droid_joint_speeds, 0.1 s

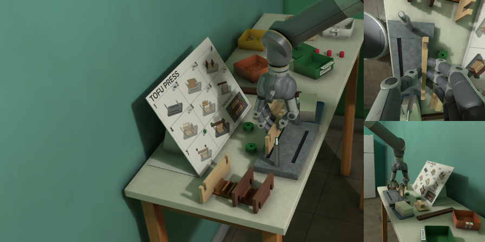R joints 4 50 5 76 -17 60 -23, 737 8 102, 5 5 -100, 99 12 6, 4, tips 0 -15 175, 30 12 178, 0 12 178, -30 12 178. Torso joints 852. Base. Camera 172 1197 1015, 51 -66 -55, -83 -54 -12

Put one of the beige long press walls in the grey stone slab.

[0.07, 0.19, 0.03, -0.25, 0.00, 0.24, -0.14, 1.00, 0.000, 0.000, 0.000, 0.000, 0.000, 0.000, 0.000, 0.000, 0.000, 0.000, 0.000, 0.000, 0.001, 0.000, 0.000, 0.00]
